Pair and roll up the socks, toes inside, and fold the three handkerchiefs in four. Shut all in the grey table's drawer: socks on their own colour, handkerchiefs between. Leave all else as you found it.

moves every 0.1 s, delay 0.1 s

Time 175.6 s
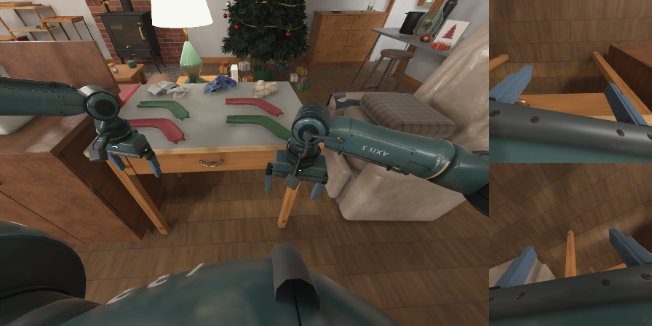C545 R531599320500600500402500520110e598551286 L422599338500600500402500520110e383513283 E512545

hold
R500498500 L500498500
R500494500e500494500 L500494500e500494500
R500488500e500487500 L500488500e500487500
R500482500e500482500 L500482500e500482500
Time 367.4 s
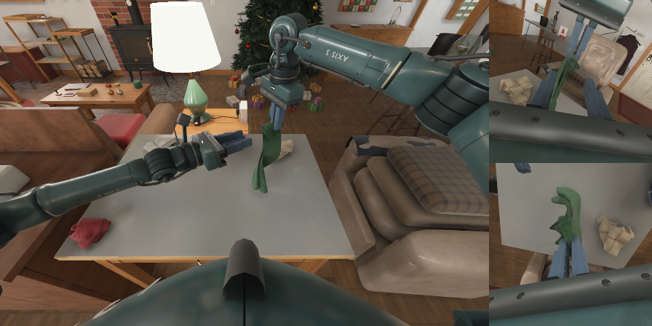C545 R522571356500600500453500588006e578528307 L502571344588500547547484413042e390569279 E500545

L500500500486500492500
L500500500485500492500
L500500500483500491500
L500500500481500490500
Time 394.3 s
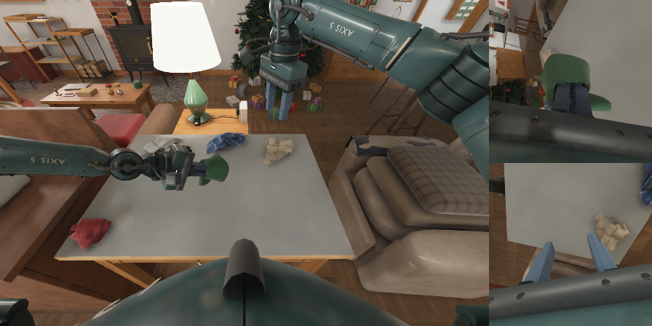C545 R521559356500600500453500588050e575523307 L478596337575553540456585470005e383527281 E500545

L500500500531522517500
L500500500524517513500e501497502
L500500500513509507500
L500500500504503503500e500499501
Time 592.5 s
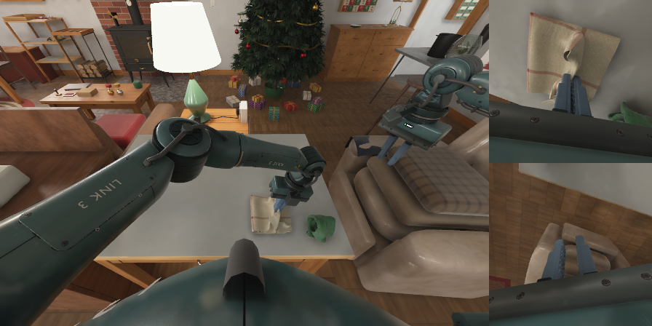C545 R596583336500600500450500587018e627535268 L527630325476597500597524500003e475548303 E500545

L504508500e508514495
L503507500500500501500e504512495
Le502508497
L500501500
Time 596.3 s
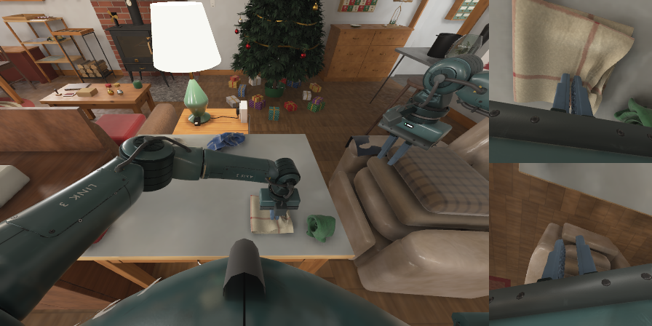C545 R596583336500600500450500587018e627535268 L526637321500600500600500500005e456558306 E500545

L508500492
L508500491
L508500491
L509500491
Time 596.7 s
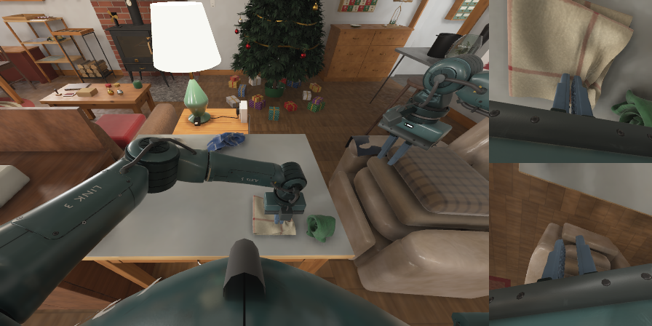C545 R596583336500600500450500587018e627535268 L529637317500600500600500500005e459558306 E500545

L510500491
L509500490
L508500491
L509500491
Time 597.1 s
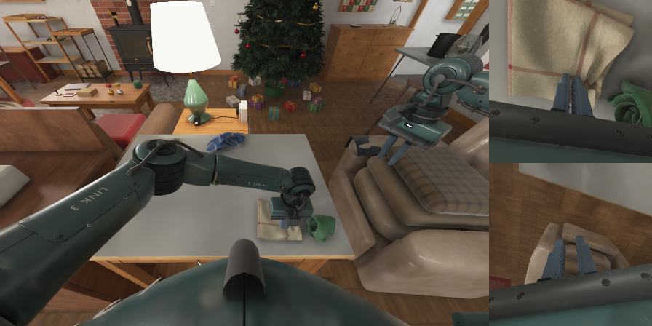C545 R596583336500600500450500587018e627535268 L533637313500600500600500500005e462559305 E500545

L508500491
L507499492
L506496492
L506492491
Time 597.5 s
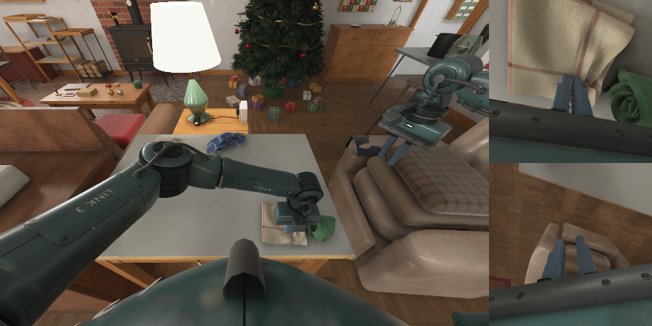C545 R596583336500600500450500587018e627535268 L536637309500600500600500500005e465559304 E500545

L505487493
L503483495
L498481499
L493480502
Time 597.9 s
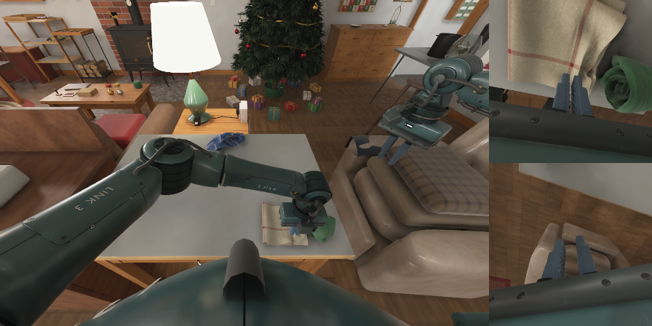C545 R596583336500600500450500587018e627535268 L538632306500600500600500500005e466556304 E500545

L488479505
L485479506
L486481506
L488485504
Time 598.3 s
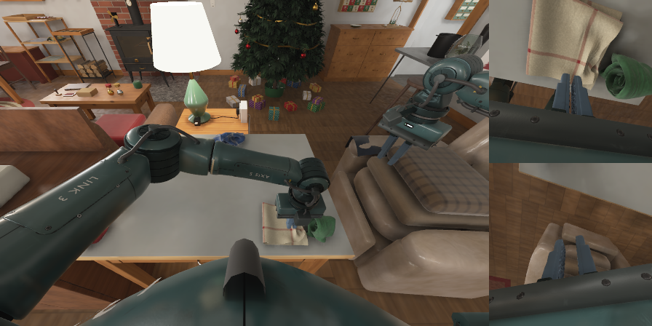C545 R596583336500600500450500587018e627535268 L533621308500600500600500500005e459550308 E500545

L494492502
L498498501
hold
hold
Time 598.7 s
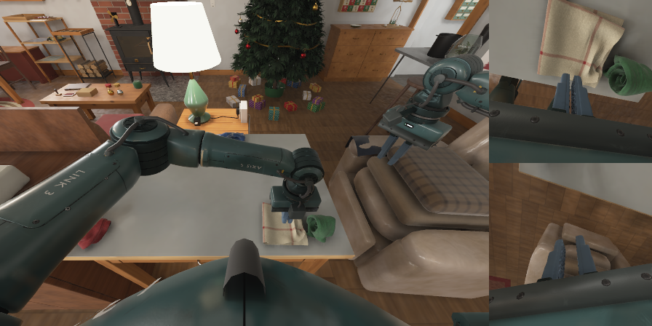C545 R596583336500600500450500587018e627535268 L530619309500600500600500500005e457549308 E500545

R500500500500500500518 L495498505501500500529
L489496510502500500500
L485495514502500500500
L483494514502500500500
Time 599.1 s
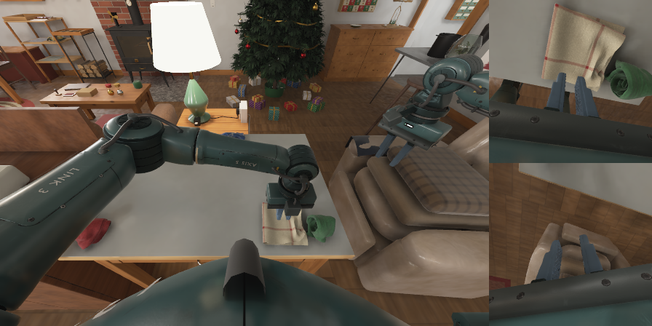C545 R596583336500600500450500587033e627535268 L527617312500600502600500500020e454548309 E500545

L481493516503500500500
L480492518504500500500
L479492519504500500500
L478492519504500500500
